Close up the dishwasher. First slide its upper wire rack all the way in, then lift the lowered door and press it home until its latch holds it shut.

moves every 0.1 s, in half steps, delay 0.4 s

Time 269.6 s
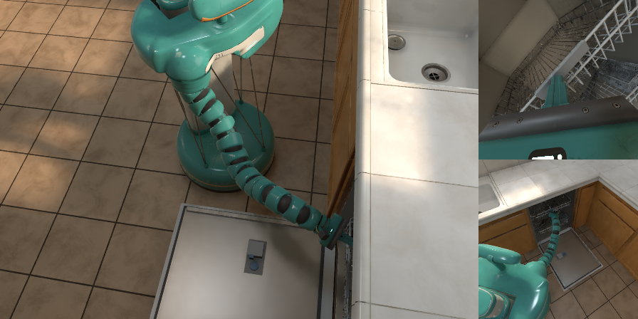C558 R587817353586521453449546428000e500827422

R503500501500500500510
R501498502500500500505
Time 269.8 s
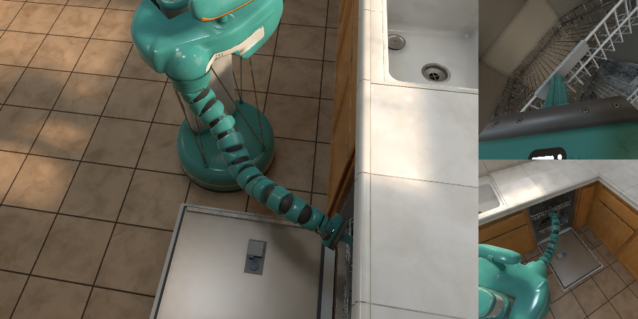C558 R589816353586521453449546428000e501827422

hold
hold
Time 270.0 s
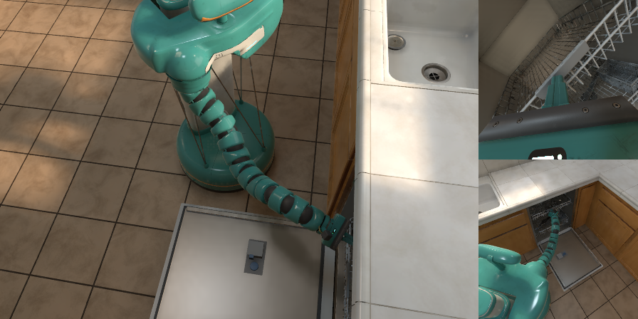C558 R589816353586521453449546428000e502827422

hold
hold
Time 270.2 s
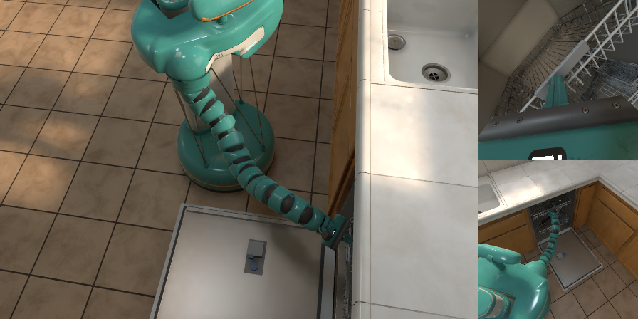C558 R589817353586521453449546428000e502827422

R504496505
hold
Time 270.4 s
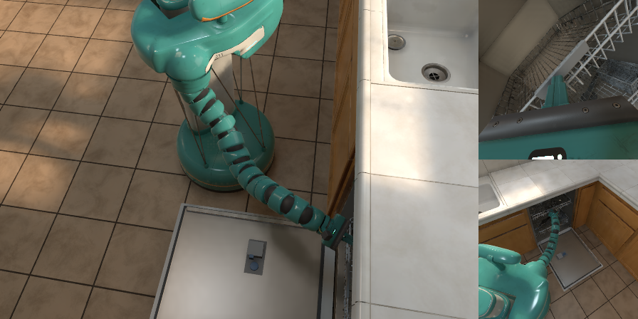C558 R589817352585521453449546428007e502826422

R496498502
R477500507507500497500
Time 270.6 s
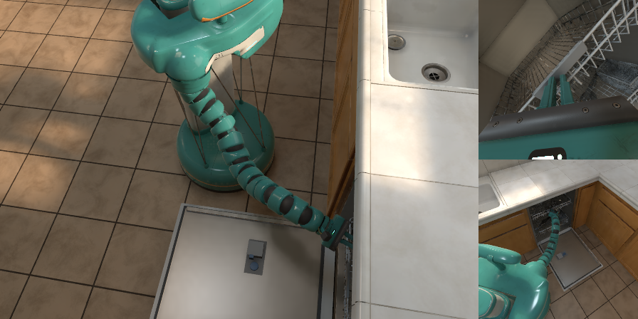C558 R589817352585521452448546428010e502827422

R453504514514500493500
R426516518522500490500
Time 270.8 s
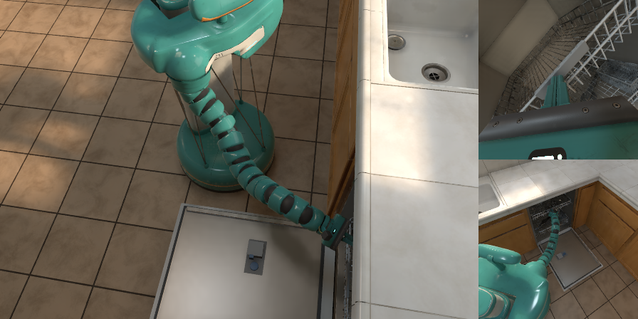C558 R589816352586521453449546428000e502826422

R409522524527500487500
R401532526531500485500
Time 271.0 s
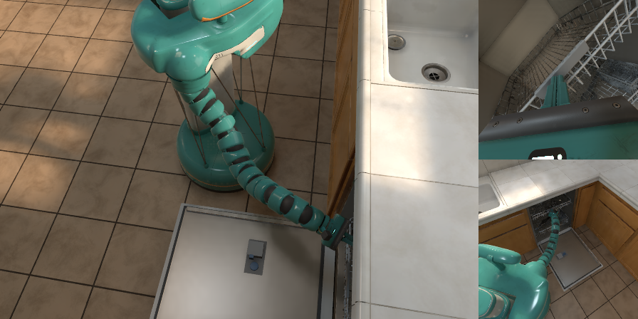C558 R589816353586521453449547428000e502827422

R401538526531498485500
R401548526531500487500
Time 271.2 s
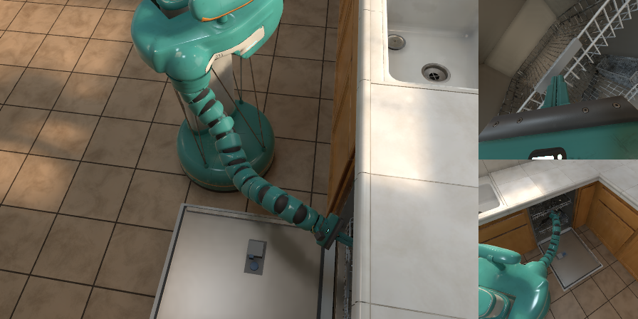C558 R585817354586521454450551430000e497829421

R401548526531500487500
R404554527530500488500
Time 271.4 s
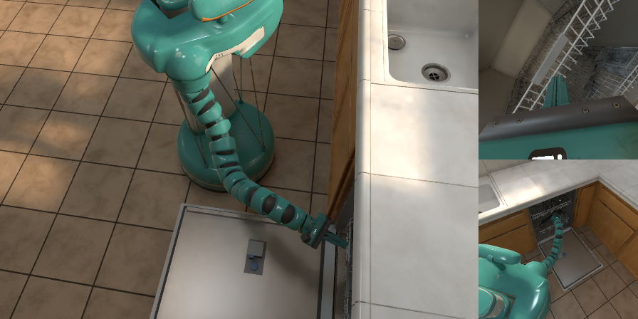C558 R573820357587522456453562437000e488833421

R405554524530502488500
R408558525531502490500
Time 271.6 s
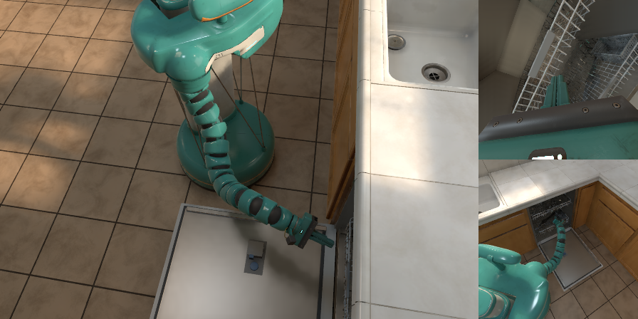C558 R562825359588522458456571445000e477839421

R408556527528502489500e416542532
R408560527529502490500
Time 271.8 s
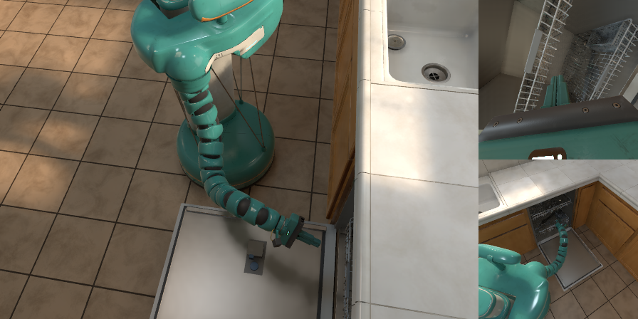C558 R552830362589523460459579454000e467844423

R408564525529504490500
R408560527529504490500
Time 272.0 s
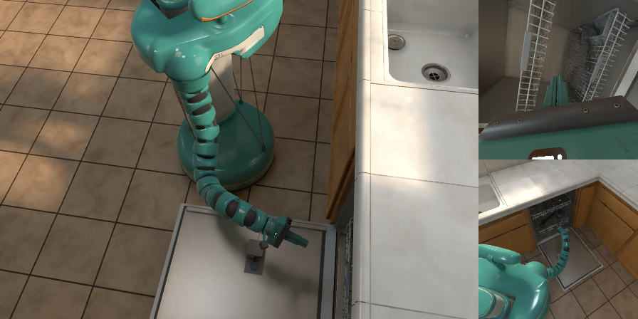C558 R542836364589523461462585463000e457849425

R409564529529504490500
R411560528529504490500
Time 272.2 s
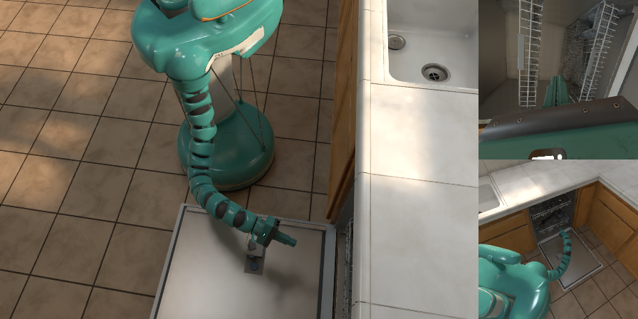C558 R533842367590524463465589472000e449853429

R411562528529506490500
R411562528527506491500
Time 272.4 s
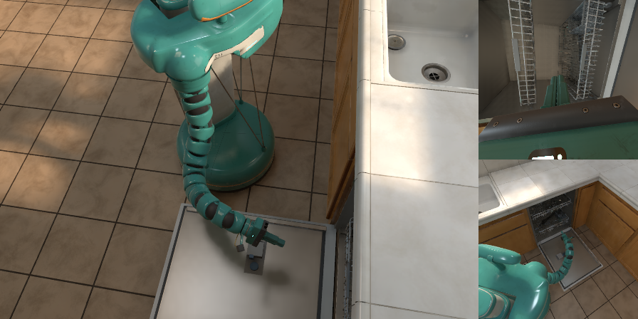C558 R526847369590524463467592480000e441858433

R412562529527506491500
R410562530527506491500
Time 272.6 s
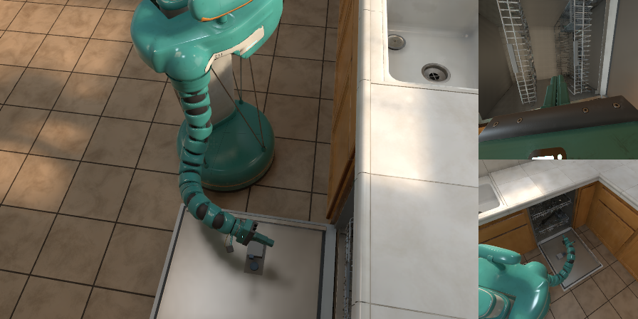C558 R514856372590525464471595493000e434862438

R410564530527506491500
R411564532527506491500
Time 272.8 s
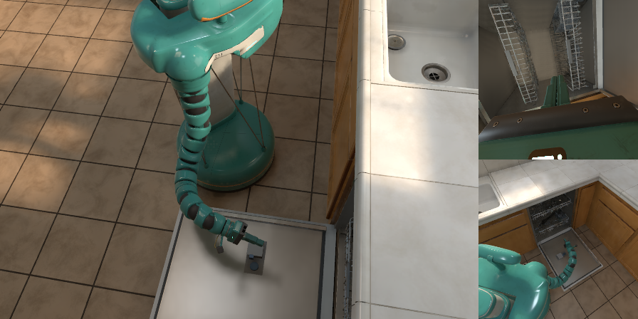C558 R505862375590526465474596503000e428866443

R411562532527508491500e452520548
R411562532527510491500e452518548
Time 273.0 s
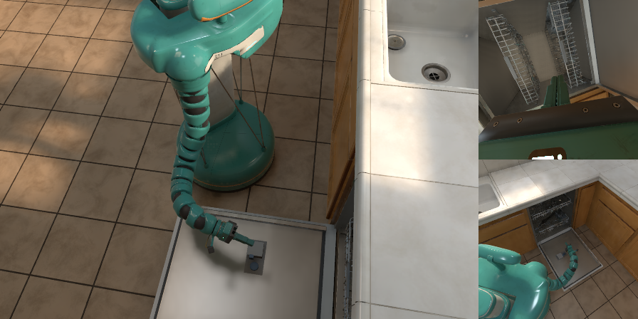C558 R495869378590526465477596513000e423870449

R412562534527510491500
R415560535527508491500
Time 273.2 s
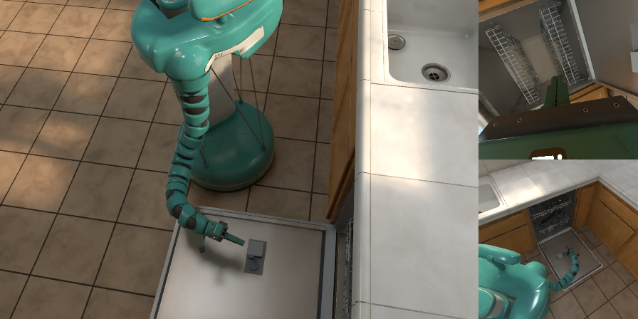C558 R488874380590526466480596520000e418873454

R415562535527510491500
R416562537527510491500
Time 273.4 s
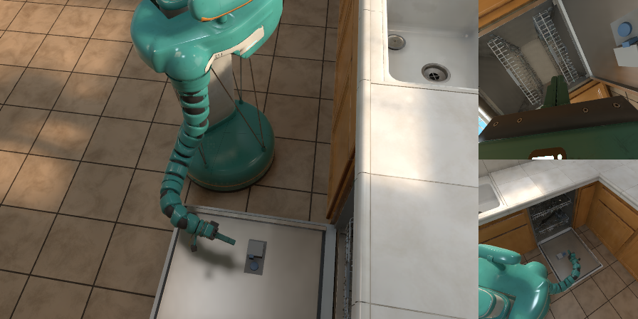C558 R477882384590527465485593533000e413876459

R417562540525510492500
R416560538525512492500
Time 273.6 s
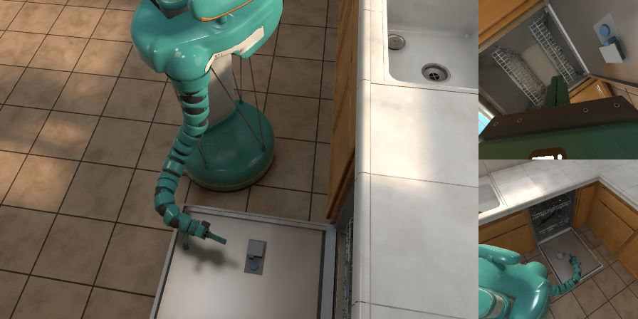C558 R467889388589527465489590542000e409878464

R418562542525514492500
R419560544525514492500
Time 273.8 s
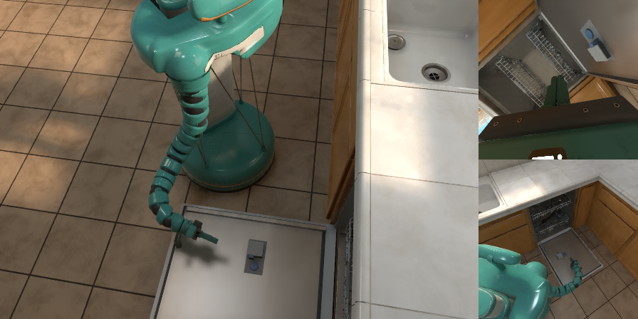C558 R458896391589528464494586551000e405879468

R417560545525516492500
R421558547524518495500
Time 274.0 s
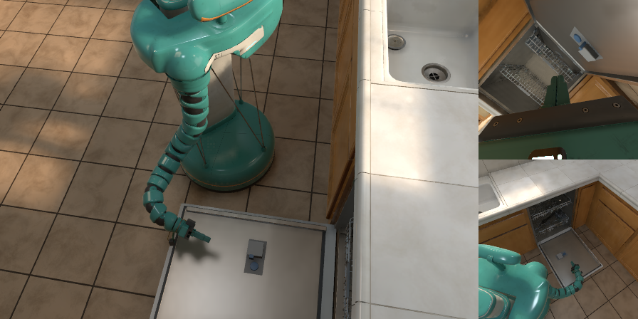C558 R449902395588528463499581559000e401881473

R421560552524518495500
R423560553522520496500
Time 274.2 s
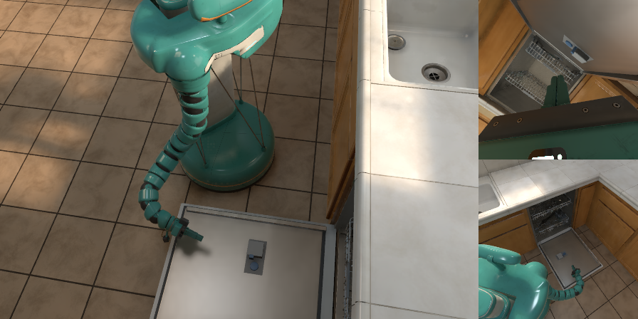C558 R441909400587529461505575566000e398882477

R424560555522522496500
R428560557522522496500
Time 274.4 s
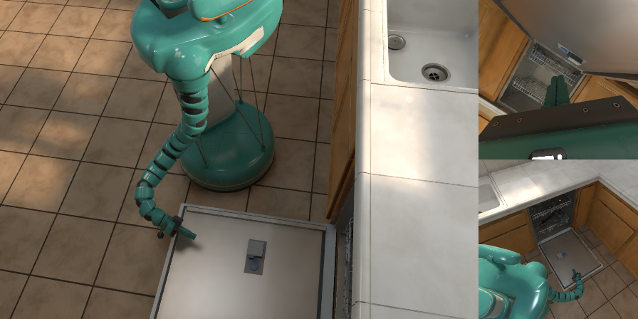C558 R432915404586530458511568572000e395882481

R427560560522524496500
R430558558522524496500
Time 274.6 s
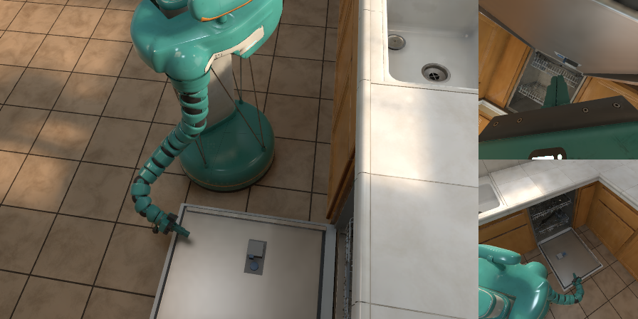C558 R423921410584532455518562577000e392883485

R436554556521522497500
R450542544517518498500
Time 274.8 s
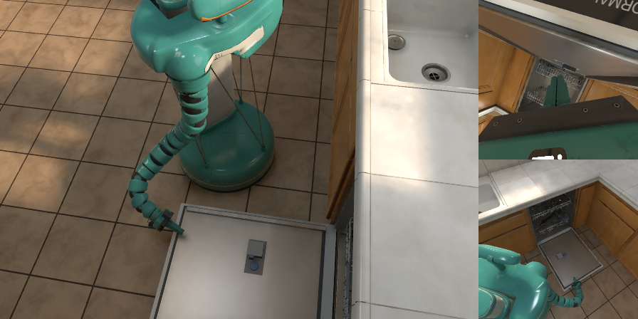C558 R416928415580534451525555580000e390883489

R465530533513514498500
R483516515
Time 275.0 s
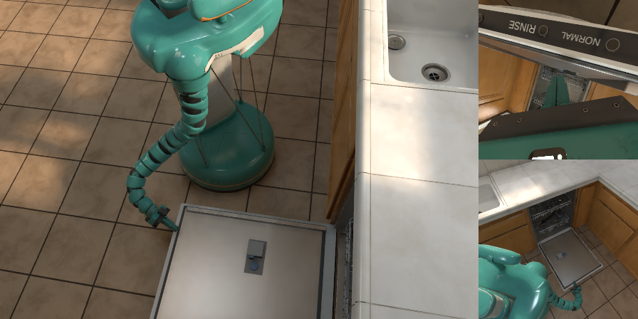C558 R408934422576537447533548581000e388884493

hold
R500500500
